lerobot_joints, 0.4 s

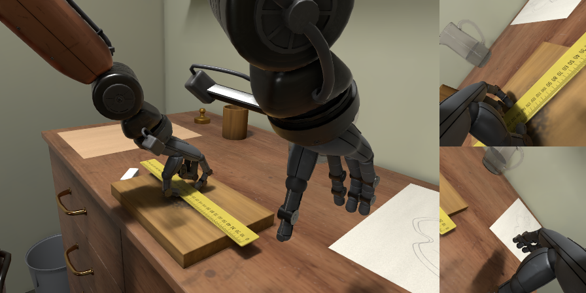R joints 45 22 22 106 -10 15 -32, 495 -379 949, 0 0 -100, 100 10 0, 81, tips 12 -11 103, 18 90 104, 3 90 105, -11 90 102. L joints -69 72 -47 102 33 5 21, 491 -107 849, 1 -5 -100, -100 -9 0, 19, tips 14 -17 91, 15 -60 92, 6 -37 53, -8 -37 47. Torso joints 81. Camera 258 -552 1112, 53 78 -33, 84 -55 4
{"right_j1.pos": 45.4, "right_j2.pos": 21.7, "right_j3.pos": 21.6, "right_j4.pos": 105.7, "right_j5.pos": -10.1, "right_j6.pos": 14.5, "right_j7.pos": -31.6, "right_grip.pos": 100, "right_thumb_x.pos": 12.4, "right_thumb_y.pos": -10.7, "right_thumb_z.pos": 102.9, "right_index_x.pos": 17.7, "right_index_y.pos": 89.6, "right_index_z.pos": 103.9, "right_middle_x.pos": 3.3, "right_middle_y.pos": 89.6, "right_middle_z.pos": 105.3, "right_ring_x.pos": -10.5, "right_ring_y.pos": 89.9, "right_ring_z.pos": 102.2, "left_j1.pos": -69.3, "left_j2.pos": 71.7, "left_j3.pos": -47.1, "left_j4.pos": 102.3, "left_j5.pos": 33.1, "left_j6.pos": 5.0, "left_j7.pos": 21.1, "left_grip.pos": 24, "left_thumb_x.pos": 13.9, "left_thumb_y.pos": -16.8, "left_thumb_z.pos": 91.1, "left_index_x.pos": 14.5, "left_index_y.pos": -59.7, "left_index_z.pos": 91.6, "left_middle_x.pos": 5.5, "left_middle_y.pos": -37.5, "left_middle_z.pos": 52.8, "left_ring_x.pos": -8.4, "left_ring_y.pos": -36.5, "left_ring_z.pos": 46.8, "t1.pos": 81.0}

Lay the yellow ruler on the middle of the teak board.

{"right_j1.pos": 45.4, "right_j2.pos": 21.8, "right_j3.pos": 21.6, "right_j4.pos": 105.6, "right_j5.pos": -10.1, "right_j6.pos": 14.6, "right_j7.pos": -31.6, "right_grip.pos": 100, "right_thumb_x.pos": 12.5, "right_thumb_y.pos": -10.7, "right_thumb_z.pos": 102.9, "right_index_x.pos": 17.6, "right_index_y.pos": 89.6, "right_index_z.pos": 103.9, "right_middle_x.pos": 3.3, "right_middle_y.pos": 89.6, "right_middle_z.pos": 105.3, "right_ring_x.pos": -10.6, "right_ring_y.pos": 89.9, "right_ring_z.pos": 102.2, "left_j1.pos": -68.8, "left_j2.pos": 72.3, "left_j3.pos": -46.6, "left_j4.pos": 102.0, "left_j5.pos": 33.3, "left_j6.pos": 4.5, "left_j7.pos": 21.2, "left_grip.pos": 5, "left_thumb_x.pos": 13.8, "left_thumb_y.pos": -18.9, "left_thumb_z.pos": 89.8, "left_index_x.pos": 14.9, "left_index_y.pos": -55.9, "left_index_z.pos": 90.1, "left_middle_x.pos": 5.5, "left_middle_y.pos": -37.5, "left_middle_z.pos": 52.7, "left_ring_x.pos": -8.3, "left_ring_y.pos": -36.6, "left_ring_z.pos": 46.7, "t1.pos": 80.9}
